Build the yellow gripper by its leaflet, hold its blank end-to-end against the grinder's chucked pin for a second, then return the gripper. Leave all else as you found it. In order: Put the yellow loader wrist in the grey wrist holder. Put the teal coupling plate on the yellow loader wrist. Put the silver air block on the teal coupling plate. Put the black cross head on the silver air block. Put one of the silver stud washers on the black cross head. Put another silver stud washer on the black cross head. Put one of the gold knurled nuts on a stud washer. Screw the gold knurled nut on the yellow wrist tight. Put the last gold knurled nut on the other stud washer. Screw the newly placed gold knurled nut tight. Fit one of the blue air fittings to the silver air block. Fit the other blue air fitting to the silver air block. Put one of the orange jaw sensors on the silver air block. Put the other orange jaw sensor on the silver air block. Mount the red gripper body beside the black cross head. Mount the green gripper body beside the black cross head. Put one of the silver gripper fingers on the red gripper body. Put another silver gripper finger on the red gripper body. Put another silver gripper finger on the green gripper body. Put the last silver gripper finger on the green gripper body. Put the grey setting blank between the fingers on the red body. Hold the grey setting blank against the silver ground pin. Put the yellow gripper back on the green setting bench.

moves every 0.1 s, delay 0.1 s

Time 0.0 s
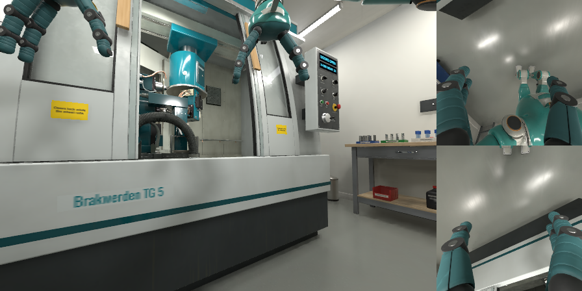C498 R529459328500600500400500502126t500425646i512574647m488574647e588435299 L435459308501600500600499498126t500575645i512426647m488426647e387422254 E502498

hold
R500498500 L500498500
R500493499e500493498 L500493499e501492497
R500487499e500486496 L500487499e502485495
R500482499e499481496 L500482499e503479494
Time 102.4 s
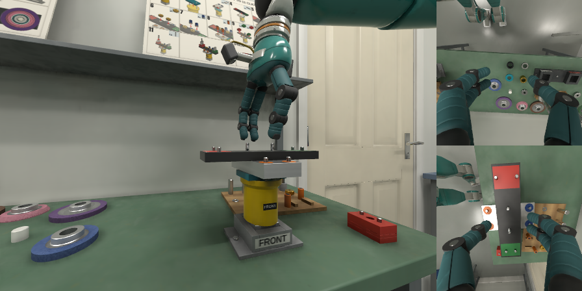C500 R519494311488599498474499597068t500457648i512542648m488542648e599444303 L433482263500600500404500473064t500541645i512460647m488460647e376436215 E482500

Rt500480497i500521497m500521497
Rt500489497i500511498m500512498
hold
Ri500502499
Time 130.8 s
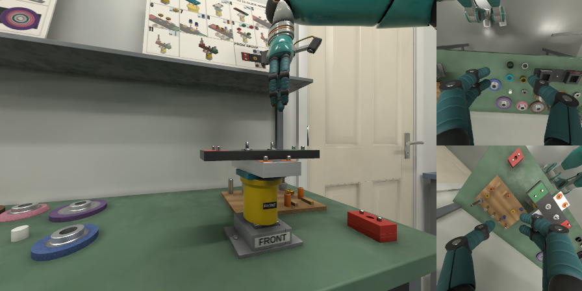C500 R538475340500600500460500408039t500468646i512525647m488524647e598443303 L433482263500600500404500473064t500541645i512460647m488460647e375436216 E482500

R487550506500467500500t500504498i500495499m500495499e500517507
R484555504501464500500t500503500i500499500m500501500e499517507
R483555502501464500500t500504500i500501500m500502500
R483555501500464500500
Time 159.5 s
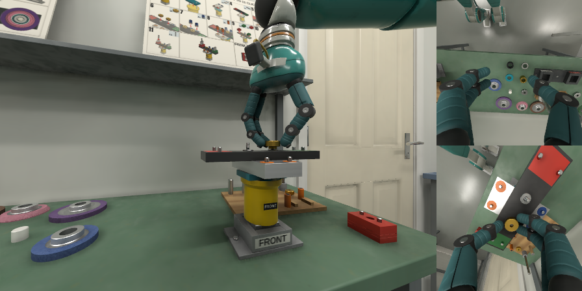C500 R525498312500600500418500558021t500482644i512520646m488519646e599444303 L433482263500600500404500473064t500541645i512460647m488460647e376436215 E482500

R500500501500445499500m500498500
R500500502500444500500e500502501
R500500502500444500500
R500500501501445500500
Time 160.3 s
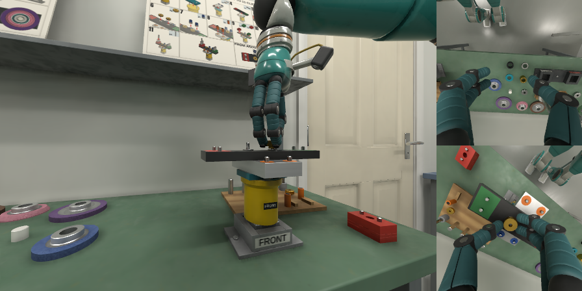C500 R525498313500600500449500414021t500481644i512520646m488518646e598448305 L433482263500600500404500473064t500541645i512460647m488460647e376436215 E482500

R498500500501445500500
R499501500501445500500
R499500499500445500500e498503502
R498500499500445499500m500501500
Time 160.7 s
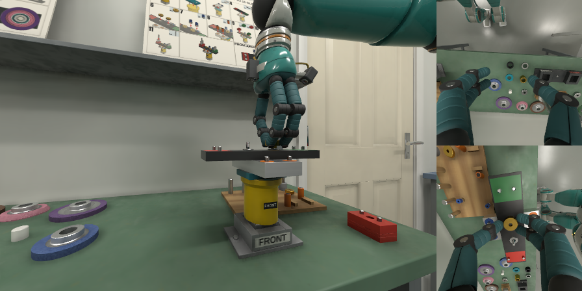C500 R524497314500600500528500404021t500481644i512520646m488518646e598451306 L433482263500600500404500473064t500541645i512460647m488460647e376436216 E482500

R498500499501445500500
R499501499501445500500
R499501499500448500500e499504502
R499501499500467500500
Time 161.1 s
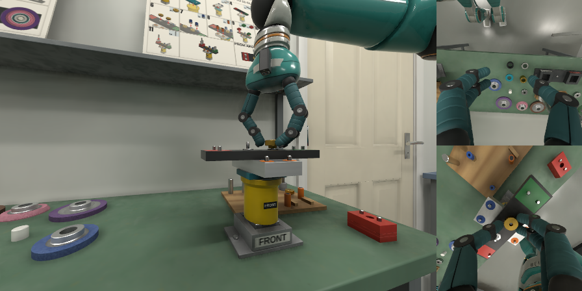C500 R523498313500600500593500463021t500481644i512521646m488519646e596453308 L433482263500600500404500473064t500541645i512460647m488460647e375436216 E482500

R500500500500488500500
Rm500499500
R500500500
Rt500502501i500497501m500497501
Ri500496501m500496501
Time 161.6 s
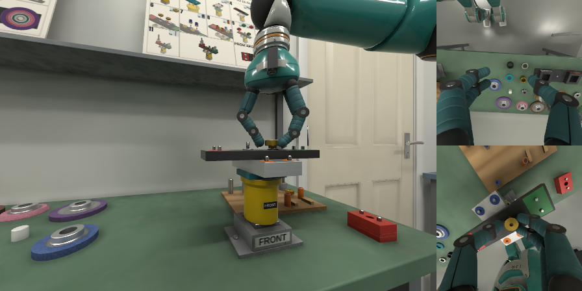C500 R523498313500600500596500473021t500481644i512521646m488518646e596453308 L433482263500600500404500473064t500541645i512460647m488460647e375436216 E482500

Rt500503501i500501500m500501500
Rt500504501
Rt500504498i500495498m500495498
Rt500514493i500485495m500485495
Rt500523487i500476492m500477491
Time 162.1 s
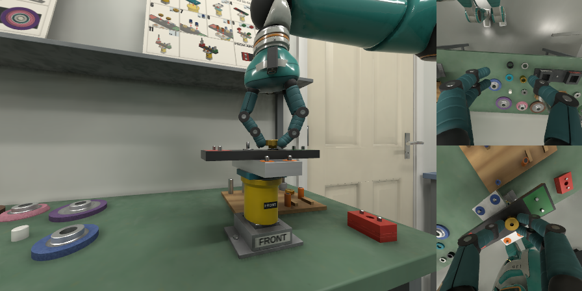C500 R523498313500600500596500473017t500485645i512520646m488518646e596453308 L433482263500600500404500473064t500541645i512460647m488460647e376436216 E482500

Rt500526485i500476490m500476490
Ri500477491m500478491
hold
R500500501500504500500m500481492
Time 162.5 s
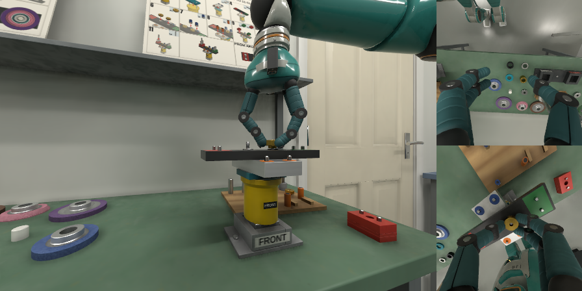C500 R523498313500600500596500473013t500486644i512518646m488513646e596453308 L433482263500600500404500473064t500541645i512460647m488460647e376436216 E482500

R500500501500523500500
R501500502500543500500
R501500502500553500500e502494497
R502500501500555501500
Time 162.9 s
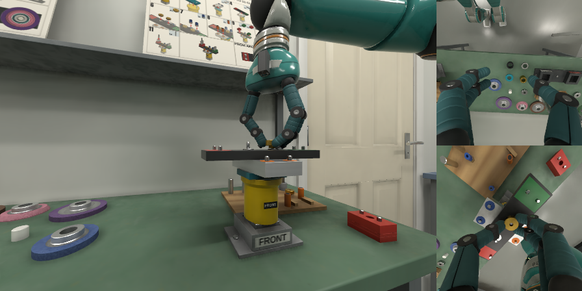C500 R524498313500600500576500435013t500486644i512518646m488514646e596453308 L433482263500600500404500473064t500541645i512460647m488460647e376436216 E482500

R502500501500555501500
R502500500500555500500e502492496
R502500500500556500500
R502500500500556500500
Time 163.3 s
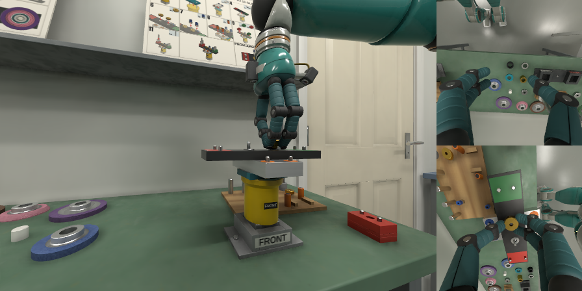C500 R524498314500600500504500400013t500486644i512518646m488514646e597450306 L433482263500600500404500473064t500541645i512460647m488460647e376436215 E482500

R502501500499555500500
R502500499499555500500e502493496
R502500498500555500500
R501501498500555500500
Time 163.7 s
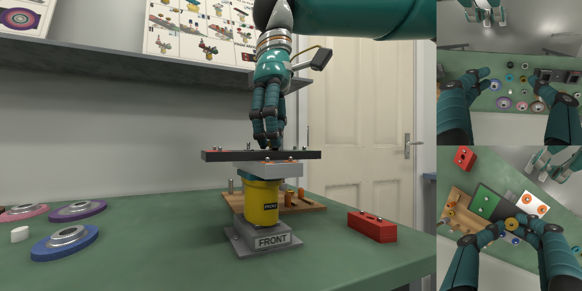C500 R525498313500600500423500436013t500486644i512518646m488514646e598447304 L433482263500600500404500473064t500541645i512460647m488460647e376436215 E482500

R501501498500556500500
R500500498500556500500
R500500498500555500500e501494497
R499501498500555500500
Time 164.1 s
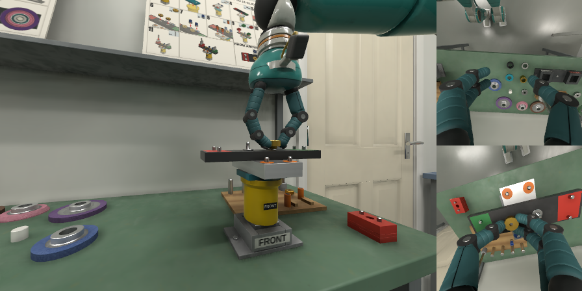C500 R525498313500600500401500514013t500486644i512518646m488514646e599445303 L433482263500600500404500473064t500541645i512460647m488460647e376436215 E482500

R499501498500555500500
R499501498499555500500e500495498
R499501498499556501500
R498501498500555500500
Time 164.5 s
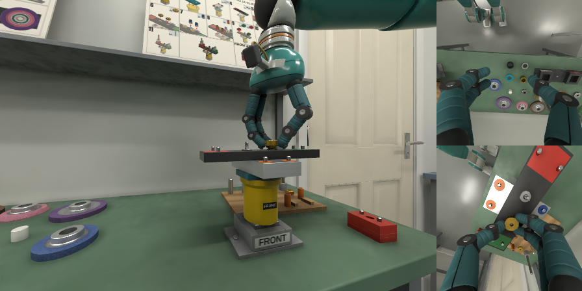C500 R525498312500600500435500576013t500486644i512518646m488514646e599444303 L433482263500600500404500473064t500541645i512460647m488460647e375436215 E482500

R498501498500555500500e498493498
R497501499499555500500i500476490
R498501500499556501500
R498501501500555501500
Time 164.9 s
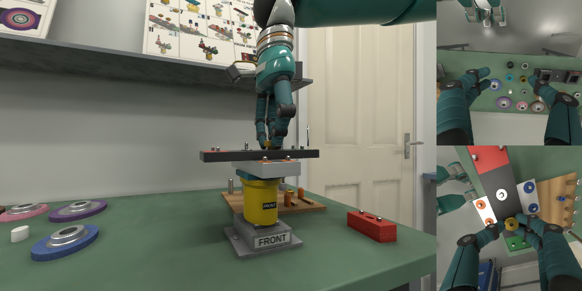C500 R524498312500600500521500598013t500486644i512518646m488514646e598441302 L433482263500600500404500473064t500541645i512460647m488460647e376436216 E482500

R498501501500555500500e497493498
R497500501499555500500
R497500502500556501500
R498500503500552501500
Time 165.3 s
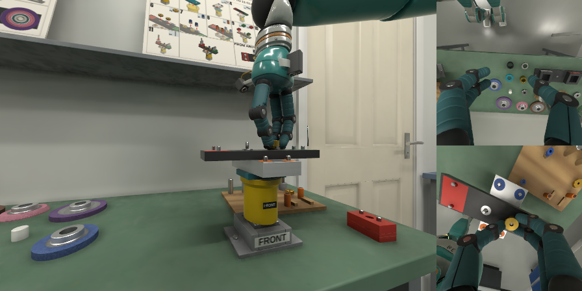C500 R524498312500600500580500560013t500486644i512518646m488514646e597439301 L433482263500600500404500473064t500541645i512460647m488460647e375436216 E482500

R499500502500533500500
R499500501500512500500
hold
hold
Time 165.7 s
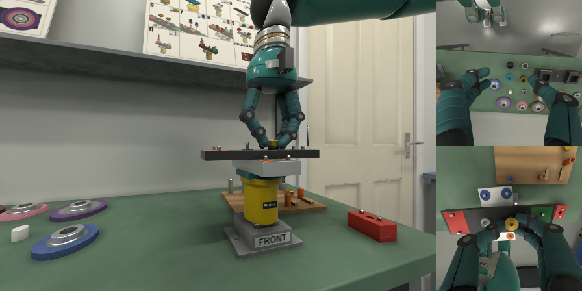C500 R523498312500600500597500524013t500486644i512518646m488514646e597438301 L433482263500600500404500473064t500541645i512460647m488460647e375436216 E482500

Rt500513494i500487496m500490496
R500499500500496500500t500501500i500499500m500499500
R500498500500477500500t500499500i500501500m500501500e501499499
R500499499500457500500t500498500i500503500m500502500
R500500499500447500500t500497499i500503499m500503499
